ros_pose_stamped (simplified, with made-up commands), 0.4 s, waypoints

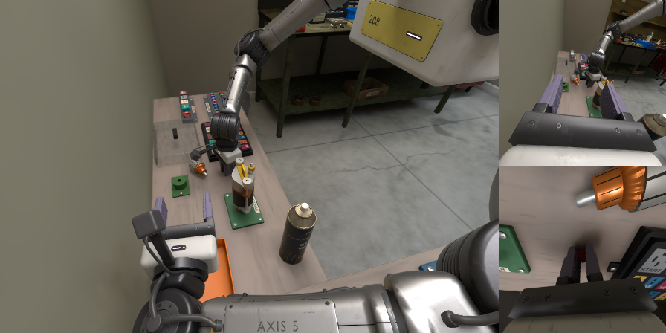R 440 -113 19, 0 0 -100, 30 -95 0, 13. L 571 210 268, -12 -99 0, -99 12 0, 62. Base. Camera 542 468 591, -21 -69 -69, -96 27 3
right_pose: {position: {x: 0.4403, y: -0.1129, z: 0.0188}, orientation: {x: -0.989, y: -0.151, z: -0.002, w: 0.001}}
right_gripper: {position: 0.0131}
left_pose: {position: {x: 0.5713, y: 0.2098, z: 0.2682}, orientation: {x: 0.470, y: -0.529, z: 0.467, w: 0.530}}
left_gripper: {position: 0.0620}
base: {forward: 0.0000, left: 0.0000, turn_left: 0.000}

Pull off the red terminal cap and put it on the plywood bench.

right_pose: {position: {x: 0.4401, y: -0.1131, z: 0.0153}, orientation: {x: -0.989, y: -0.151, z: -0.003, w: 0.001}}
right_gripper: {position: 0.0281}
left_pose: {position: {x: 0.5712, y: 0.2096, z: 0.2680}, orientation: {x: 0.470, y: -0.529, z: 0.467, w: 0.530}}
